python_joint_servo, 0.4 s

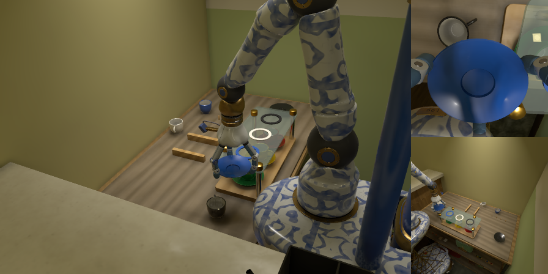R joints -2 6 -13 141 4 33 102, 335 -51 184, 0 1 -100, -45 -89 -1, 101, tips 0 -61 146, 49 28 146, -49 28 146. Torso joints 576. Base. Camera -33 745 839, 42 -74 -53, -89 -45 -7
arm.servo_j([-0.033, 0.111, -0.234, 2.459, 0.064, 0.573, 1.784])
arm.gripper.move(0.101)
arm.move_thumb(0.000, -0.061, 0.146)
arm.move_index(0.049, 0.028, 0.146)
arm.move_middle(-0.049, 0.028, 0.146)
torso.move(0.576)
base.move(0.000, 0.000, 0.000)

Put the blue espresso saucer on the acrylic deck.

arm.servo_j([0.167, 0.153, -0.352, 2.318, 0.084, 0.681, 1.457])
arm.gripper.move(0.086)
arm.move_thumb(0.000, -0.059, 0.147)
arm.move_index(0.046, 0.026, 0.147)
arm.move_middle(-0.046, 0.026, 0.147)
